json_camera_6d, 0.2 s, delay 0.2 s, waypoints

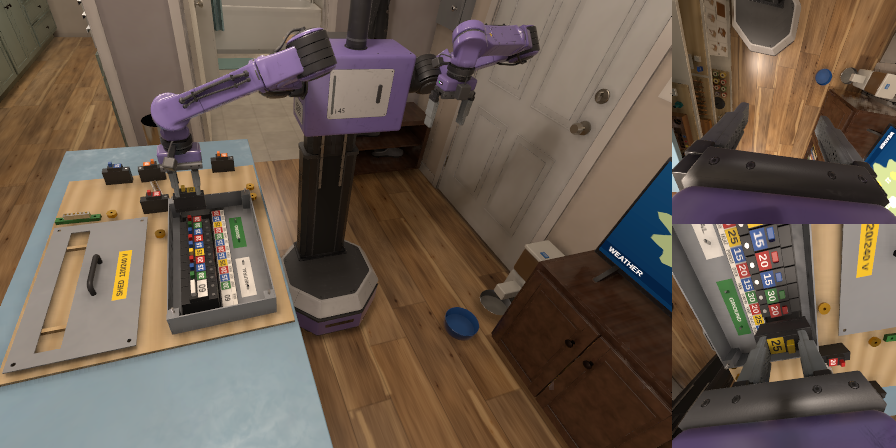R -385 -90 936, -9 75 65, -95 14 -29, 39. L 310 -295 1027, -9 75 66, 95 -14 29, 94. Base. Camera 1562, 9 -75 -66
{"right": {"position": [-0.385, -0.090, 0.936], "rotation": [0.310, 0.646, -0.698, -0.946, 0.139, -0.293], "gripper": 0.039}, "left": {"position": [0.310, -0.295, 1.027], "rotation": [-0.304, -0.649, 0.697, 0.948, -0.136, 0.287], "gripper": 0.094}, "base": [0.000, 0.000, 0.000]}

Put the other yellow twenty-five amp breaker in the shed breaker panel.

{"right": {"position": [-0.389, -0.055, 0.969], "rotation": [0.302, 0.649, -0.698, -0.949, 0.135, -0.285], "gripper": 0.000}, "left": {"position": [0.310, -0.295, 1.028], "rotation": [-0.304, -0.649, 0.697, 0.948, -0.135, 0.287], "gripper": 0.094}, "base": [0.000, 0.000, 0.001]}
